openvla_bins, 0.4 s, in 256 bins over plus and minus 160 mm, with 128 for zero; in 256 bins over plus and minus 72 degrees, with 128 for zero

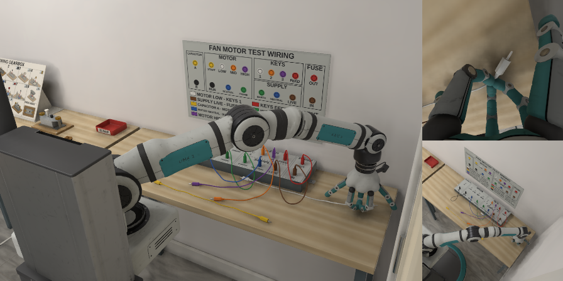R 478 219 1257, 5 88 47, -40 45 -80, 0, tips 0 -6 134, 103 -33 138, 5 3 134, -5 4 134, -103 -33 138. Base. Camera 814, -5 -88 -46

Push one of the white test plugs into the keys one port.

121 102 116 128 128 128 14 128 128 128 121 130 132 128 128 128 128 128 128 133 129 131 128 128 128
